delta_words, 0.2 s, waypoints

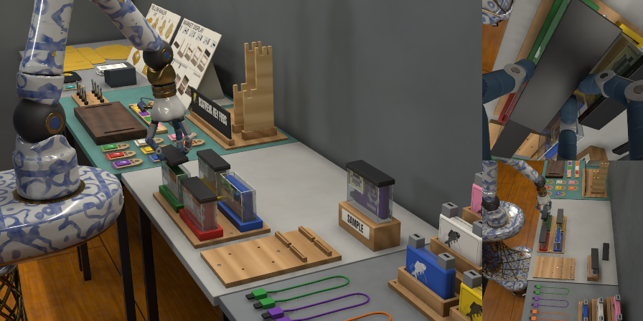R -191 637 1767, 10 99 -2, 92 -9 39, 37, tips 0 -36 147, 15 16 142, -15 16 142. Base. Camera 780, -1 35 94, 100 4 0

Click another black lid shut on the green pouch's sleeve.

R down 16 tipleft 1 close 14t500523493i492487494m508487494 B500500500
